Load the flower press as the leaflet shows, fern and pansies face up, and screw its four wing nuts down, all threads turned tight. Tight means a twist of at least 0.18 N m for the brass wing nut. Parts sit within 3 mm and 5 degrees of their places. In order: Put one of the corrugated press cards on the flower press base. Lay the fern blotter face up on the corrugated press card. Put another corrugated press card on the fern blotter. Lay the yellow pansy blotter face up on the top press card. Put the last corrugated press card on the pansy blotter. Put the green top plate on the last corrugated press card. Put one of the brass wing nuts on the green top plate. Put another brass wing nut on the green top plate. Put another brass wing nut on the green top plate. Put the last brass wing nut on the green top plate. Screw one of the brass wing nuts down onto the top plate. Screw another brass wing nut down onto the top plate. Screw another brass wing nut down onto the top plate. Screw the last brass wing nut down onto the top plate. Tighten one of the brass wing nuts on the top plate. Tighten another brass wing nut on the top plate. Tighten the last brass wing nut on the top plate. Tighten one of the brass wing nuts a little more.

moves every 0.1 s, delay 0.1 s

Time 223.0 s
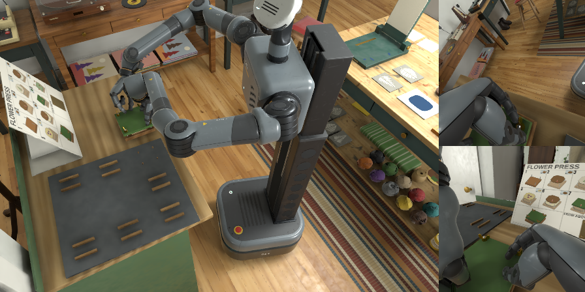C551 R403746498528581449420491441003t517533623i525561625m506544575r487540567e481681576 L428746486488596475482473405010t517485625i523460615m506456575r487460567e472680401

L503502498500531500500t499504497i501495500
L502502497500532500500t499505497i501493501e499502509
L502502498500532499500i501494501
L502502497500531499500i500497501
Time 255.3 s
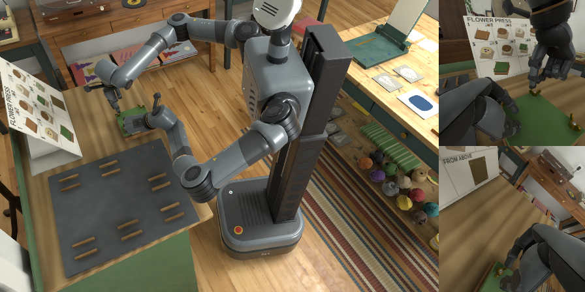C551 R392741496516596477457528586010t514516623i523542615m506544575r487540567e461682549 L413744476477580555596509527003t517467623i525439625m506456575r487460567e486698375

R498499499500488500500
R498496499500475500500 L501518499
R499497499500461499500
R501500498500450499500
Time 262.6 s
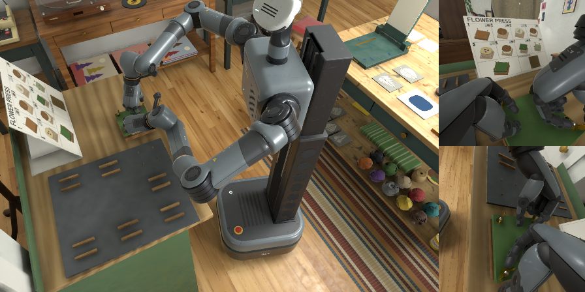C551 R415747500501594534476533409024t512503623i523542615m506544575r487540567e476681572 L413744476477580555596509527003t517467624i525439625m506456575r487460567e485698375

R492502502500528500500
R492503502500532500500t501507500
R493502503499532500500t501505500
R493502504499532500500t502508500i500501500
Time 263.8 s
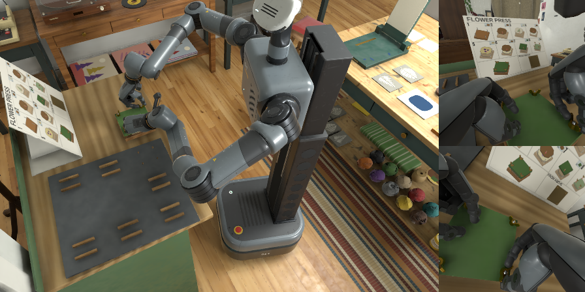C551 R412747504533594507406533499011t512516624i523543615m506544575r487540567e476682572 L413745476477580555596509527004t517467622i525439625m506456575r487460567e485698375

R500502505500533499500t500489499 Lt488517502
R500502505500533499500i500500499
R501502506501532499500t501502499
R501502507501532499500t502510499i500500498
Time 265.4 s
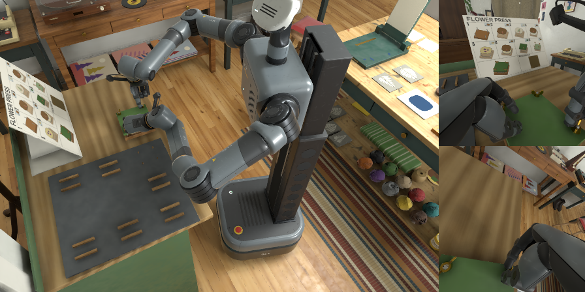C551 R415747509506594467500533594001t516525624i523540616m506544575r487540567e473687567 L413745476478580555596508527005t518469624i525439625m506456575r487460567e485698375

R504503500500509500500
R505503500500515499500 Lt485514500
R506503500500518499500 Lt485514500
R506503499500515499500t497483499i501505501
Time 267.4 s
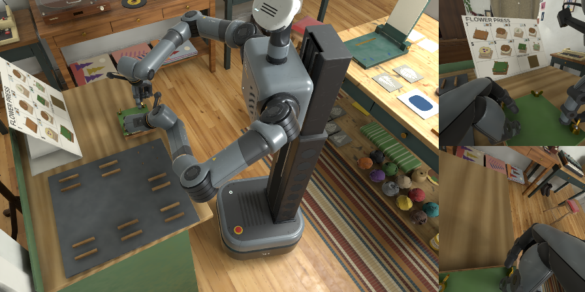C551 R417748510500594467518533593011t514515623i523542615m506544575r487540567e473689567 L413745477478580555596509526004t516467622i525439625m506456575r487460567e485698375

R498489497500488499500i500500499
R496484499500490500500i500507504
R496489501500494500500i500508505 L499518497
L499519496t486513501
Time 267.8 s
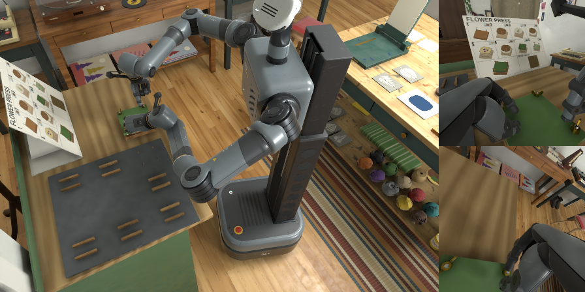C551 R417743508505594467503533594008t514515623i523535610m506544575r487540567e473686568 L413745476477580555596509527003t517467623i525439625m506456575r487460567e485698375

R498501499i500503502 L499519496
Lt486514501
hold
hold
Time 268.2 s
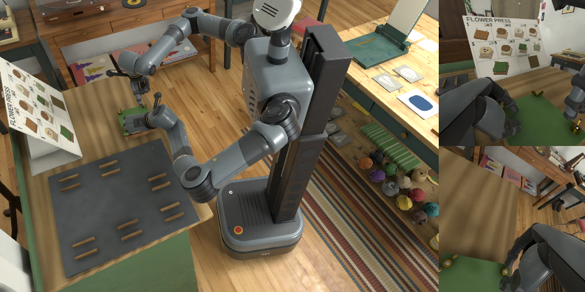C551 R417741509506594467499533594011t514515623i523542615m506544575r487540567e473686568 L413744476477580555596509527003t517467624i525439625m506456575r487460567e486698375

R496502500 Lt485514500
R496503500 Lt485515500
hold
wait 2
R494502499500485500500
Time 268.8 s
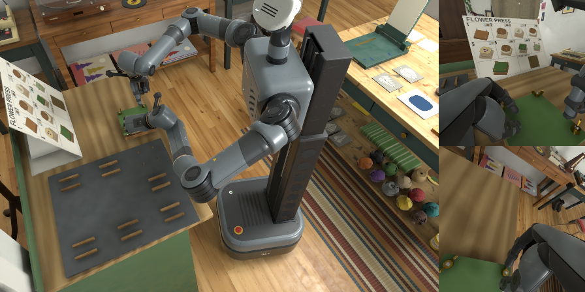C551 R416742509506594467499533594011t514515623i523542615m506544575r487540567e473686568 L413744476477580555596509527003t517467623i525439625m506456575r487460567e485698375

R491501498500468500500
R489501497500455500500
R489502495501448500500e504491506 Lt486515500
R490502493501444500500
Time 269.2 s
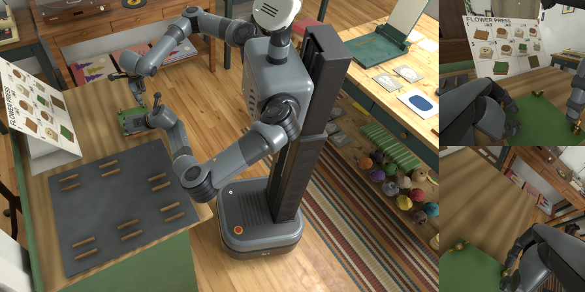C551 R415741508516594470471533590011t514515623i523542615m506544575r487540567e474685569 L413744476477580555596509527003t517467623i525439625m506456575r487460567e485698375

R491501492500443500500
R493502491500443500500
R495502490500444500500
R497502489500444500500e505496505
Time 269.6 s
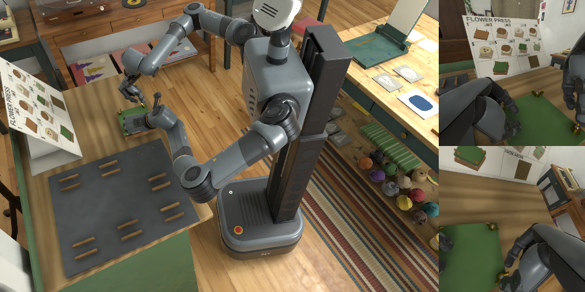C551 R412742506533594496411533530011t514515623i523542615m506544575r487540567e476683571 L413745476477580555596509527004t517468623i525439625m506456575r487460567e485699375

R499502489500444500500e504495504
R501502490500443500500e501495502
R503502491500443500500e500496501
R505501493500443499500 Lt485515501
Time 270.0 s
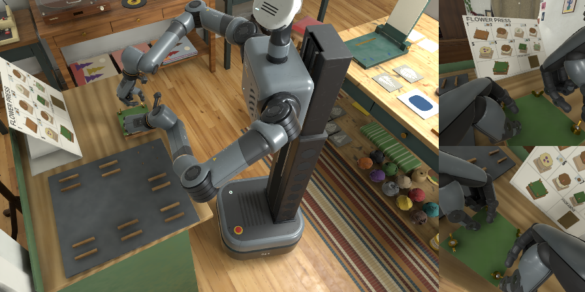C551 R412742502525594522417533454011t514515623i523542615m506544575r487540567e477681572 L413745476477580555596509527004t517467623i525439625m506456575r487460567e485699375

R506500494500444499500
R507502495500447500500
R507502497500451500500
R505502499500461499500
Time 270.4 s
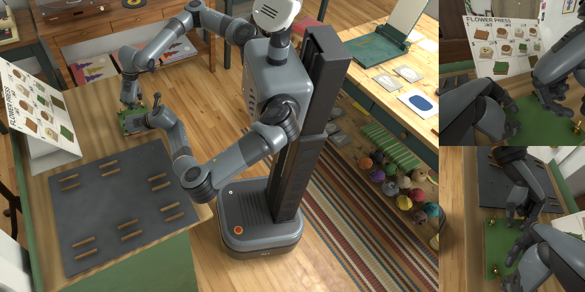C551 R415742500501594534477533409011t514515623i523542615m506544575r487540567e476681572 L413745476477580555596509527004t517468623i525439625m506456575r487460567e485699375

R502502500500473499500 Lt485514500
R500502500500486500500
hold
hold
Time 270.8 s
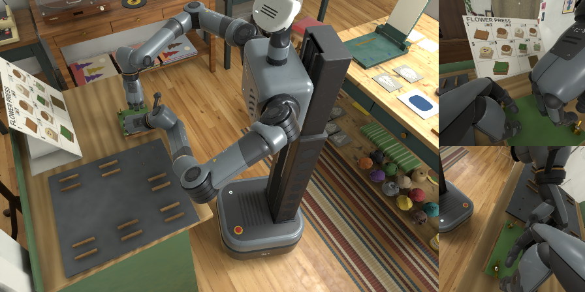C551 R417742500487594531517533407011t514515623i523542615m506544575r487540567e475681571 L413745476477580555596509527004t517468623i525439625m506456575r487460567e485699375

R497501500
hold
hold
R500502501500491499500
R502502502500480499500
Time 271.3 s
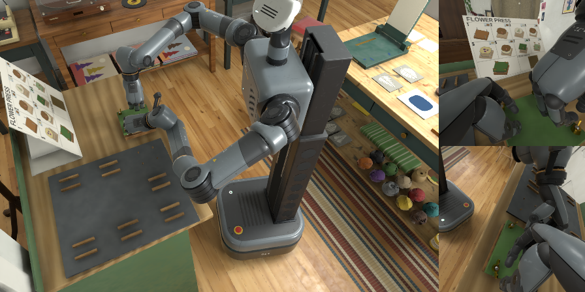C551 R417742500486594531518533408011t514515623i523542615m506544575r487540567e475681571 L413745476477580555596509527004t517468623i525439625m506456575r487460567e485699375

R504502504500470499500
R505502506500463499500 Lt484514501
R506502507500458499500
R506502506500457499500
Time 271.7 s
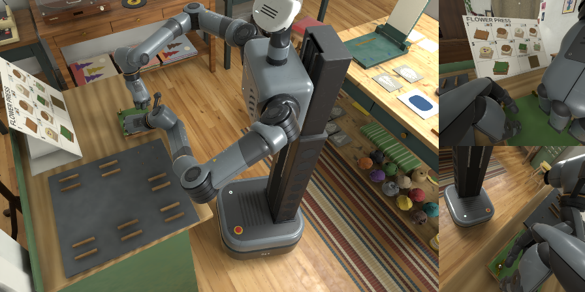C551 R419742502475594521559533426011t514515623i523542615m506544575r487540567e474682570 L413745476477580555596509527004t517468623i525439625m506456575r487460567e485699375

R506502505500460499500e497498497 Lt484514500
R504502505501465500500
R502502504501474500500
R500502503500482499500
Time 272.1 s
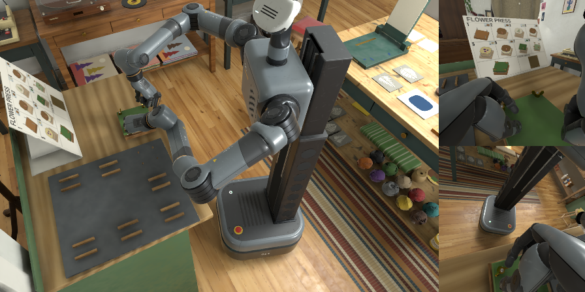C551 R422742503467594505589533469011t514515623i523542615m506544575r487540567e473682569 L413744476477580555596509527003t517467624i525439625m506456575r487460567e485699375

R498501501500491499500
R498501500
Lt484514499
R497502500
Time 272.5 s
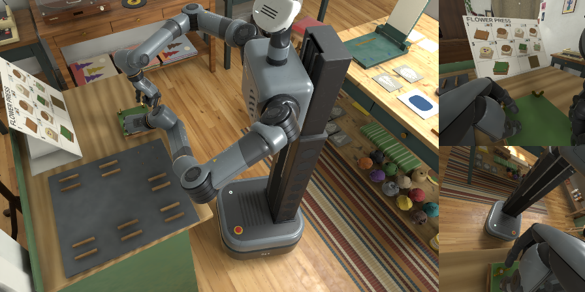C551 R423742504467595501592532480011t514515623i523542615m506544575r487540567e473682568 L413744476477580555596509527004t517467624i525439625m506456575r487460567e485699375

hold
R497504499500503500500 Lt484514500
R497506498500505500500
R497507499
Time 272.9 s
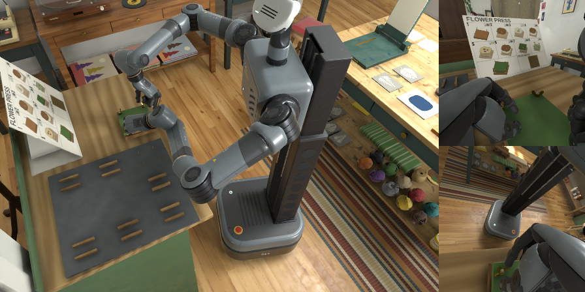C551 R423742504467594502592532477011t514515623i523542615m506544575r487540567e473682568 L413745476477580555596509527004t517468623i525439625m506456575r487460567e485699375

R497507500500502499500
R498508500
R498508499500501500500
R498508499500502500500
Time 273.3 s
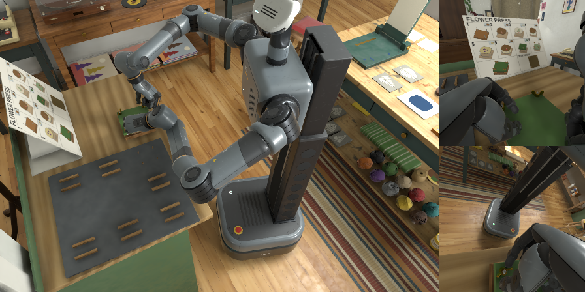C551 R423745504468595503591532474011t514515623i523542615m506544575r487540567e473683568 L413745476477580555596509527004t517468623i525439625m506456575r487460567e485699375

R498507499500503500500 Lt484513501
R497507499500504500500
R496505497500513500500
R495503495500524499500
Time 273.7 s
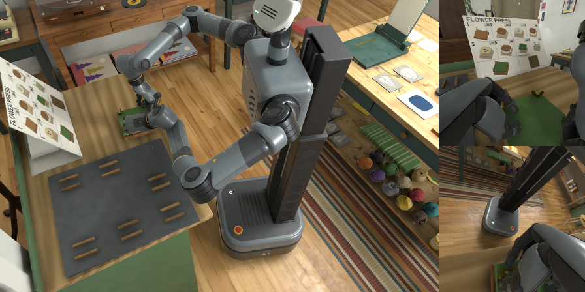C551 R423747503467594505589532469011t514515623i523542615m506544575r487540567e473685568 L413745476477580555596509527003t517467623i525439625m506456575r487460567e485699375

R495502495500531499500
R494502495500533500500e504496505
R494502495500533500500
R493501496499533500500t502499501
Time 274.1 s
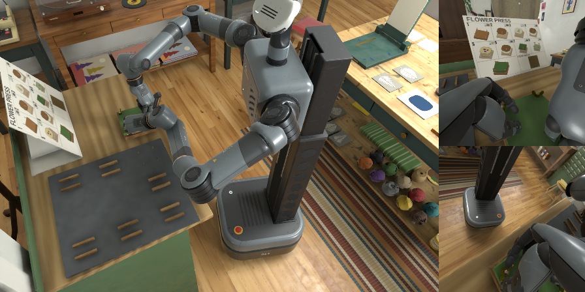C551 R421748502473594519566533433012t511515623i523543615m506544575r487540567e474684569 L413744476477580555596509527003t517467624i525439625m506456575r487460567e485699375

R492501496499533500500i500500501
R491501496499532500500t506499502
R498502500500493500500t509499502i500500502 Lt484515500
hold
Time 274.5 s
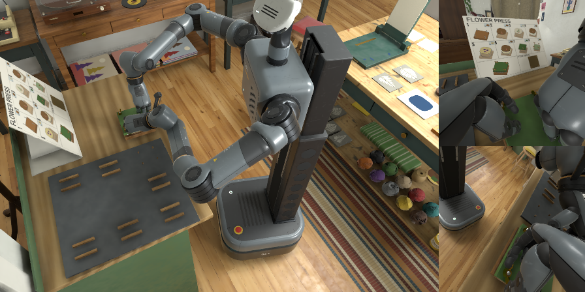C551 R421748501483594528534532412015t503511623i523542615m506544575r487540567e476684572 L413744476477580555596509527003t517466623i525439625m506456575r487460567e485699375

Rt504507501
Rt502508499i500500499
Rt502510498i500503499 Lt485515500
R497502498500498499500t502509498i501505500 Lt485516500
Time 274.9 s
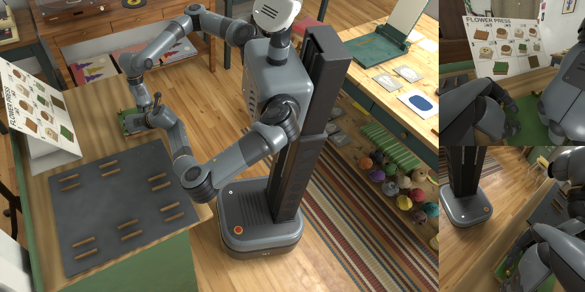C551 R421747502478594525548533419017t512509624i523542617m506544575r487540567e476684571 L413744476477580555596509527003t516467623i525439625m506456575r487460567e485699375

R499502498500490499500i501504500
R501501498499482500500i500501499
R501498498499481500500i500498499
R501494498500483500500
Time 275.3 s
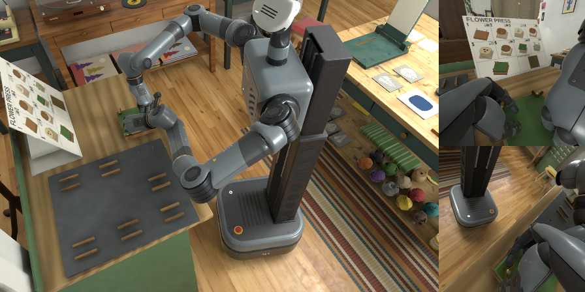C551 R421747502475594521560532427018t514510623i524546615m506544575r487540567e475685571 L413744476477580555596509527004t516468623i525439625m506456575r487460567e485699375

R500487499501486499500i500497500 Lt486515500
R500484499501489499500i500498501
R499490500
R498498500500498500500 Lt485515500
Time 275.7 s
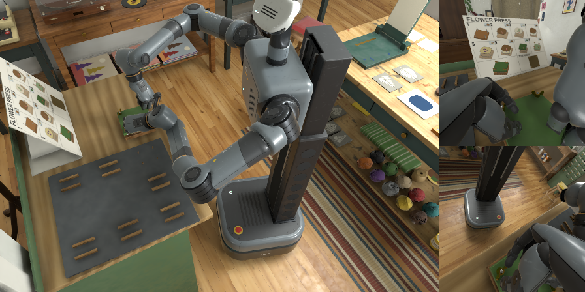C551 R422742502472595516572532438009t514517623i523543615m506544575r487540567e474683570 L413745476477580555596509527004t517468623i525439625m506456575r487460567e485699375

hold
hold
R498502501
hold
R497501499
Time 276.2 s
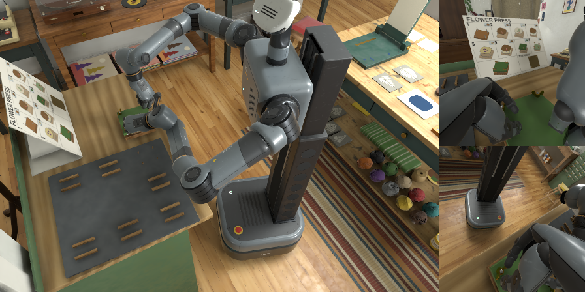C551 R422742502471594516573532439008t514518622i523542616m506544575r487540567e474683570 L413745476477580555596509527004t517468623i525439625m506456575r487460567e485699375

hold
hold
R499501501500490500500 Lt485514501
R500501503500480500500
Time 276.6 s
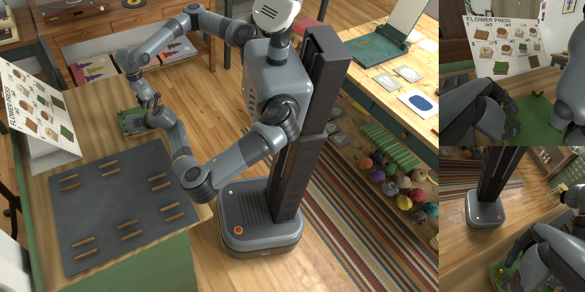C551 R422741502471594516574532441008t514518622i523542616m506544575r487540567e474683570 L413745476477580555596509527004t517468623i525439625m506456575r487460567e485699375

R500502504500475499500
R499502504500475499500
R499503504500479500500
R498503503500485500500
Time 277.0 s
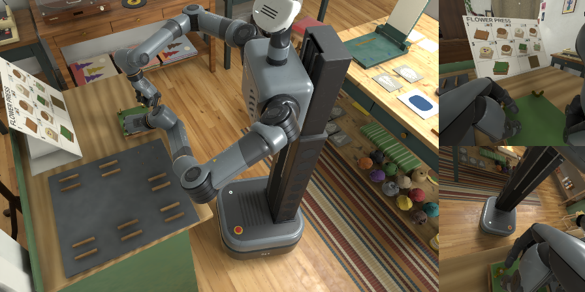C551 R423741503468595505589532466008t514518622i523542616m506544575r487540567e474683569 L413744476477580555596509527004t517467623i525439625m506456575r487460567e485699375

R498503502501492499500
hold
hold
R497502499500502500500
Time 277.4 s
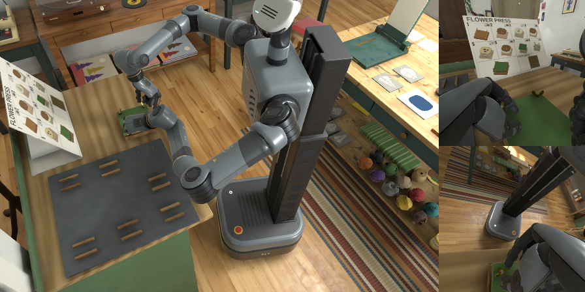C551 R423742504468595501593532480008t514518622i523542616m506544575r487540567e473684568 L413744476477580555596509527004t517467623i525439625m506456575r487460567e485699375

R497503498500507498500 Lt485514500
R496505497501511496500
R496506497501509497500
R496507498
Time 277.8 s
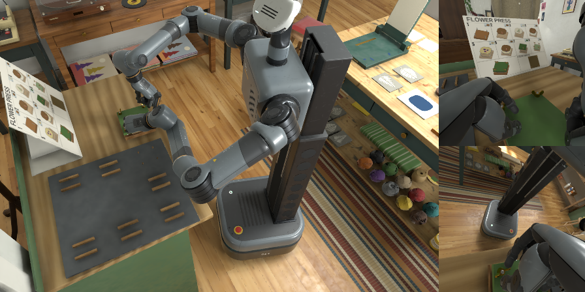C551 R423743503471596505591529470008t514518622i523542616m506544575r487540567e472684568 L413744476477580555596509527004t517467623i525439625m506456575r487460567e485699375

R497508500500502500500
R498508500
R498507500500502500500 Lt485515500
R497507499500502499500
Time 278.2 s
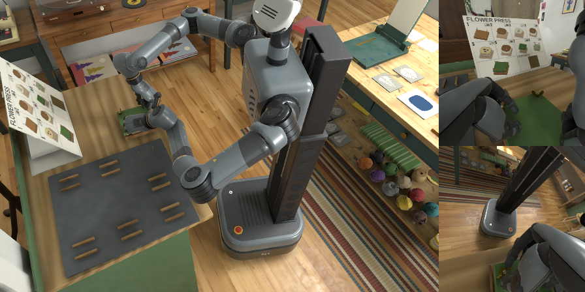C551 R423745503471595506590530468008t514518622i523542616m506544575r487540567e472686567 L413745476477580555596509527004t517467623i525439625m506456575r487460567e485699375

R497507499500504499500
R497506497500513500500e501497502
R496504496500525500500e503497504
R494501495500531499500
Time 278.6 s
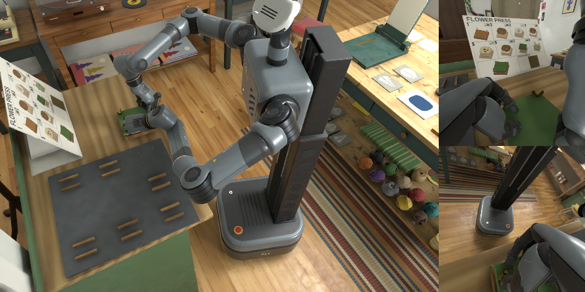C551 R422747502472595510584530455008t514518622i523542616m506544575r487540567e472686567 L413745476477580555596509527004t517468623i525439625m506456575r487460567e485699375

R494501496500533499500 Lt484514500
R494501496500533500500i500501499
R493502496499533500500
R492501496499533500500i500501498
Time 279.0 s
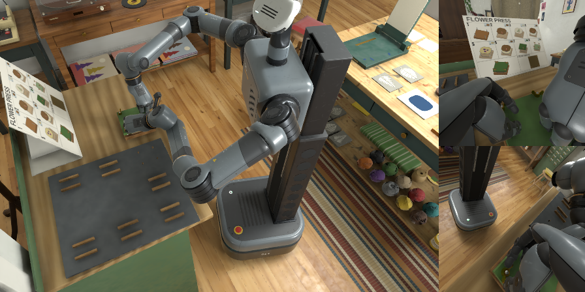C551 R421747501481595523554530421008t508518622i523542615m506544575r487540567e474686569 L413745476477580555596509527004t517468623i525439625m506456575r487460567e485699375

R491501496499533500500
R498502499500492500500
Ri500501502
Ri500500502 Lt485515501
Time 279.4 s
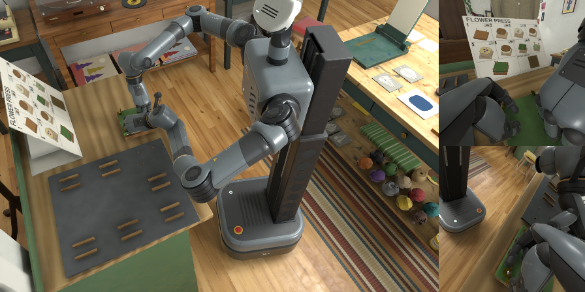C551 R421747502483595525544530415007t504519621i523543614m506544575r487540567e476686571 L413745476477580555596509527003t516467623i525439625m506456575r487460567e485699375

R497501499i500498501
Ri500499501 Lt486514501
R497502500500495500500i500500502
R499501501500476500500i500501502
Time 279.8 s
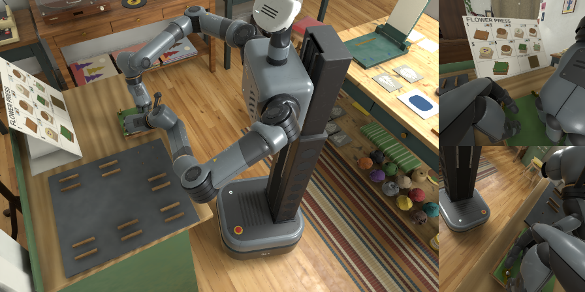C551 R421747501483596524547529417008t505518621i523541615m506544575r487540567e475686570 L413744476477580555596509527003t517467623i525439625m506456575r487460567e485699375

R501500503500462500500i500502501 Lt486515501
R501498504500463500500
R500494503500472500500i500500498e495496495
R499488502500482499500i500500498e497491498
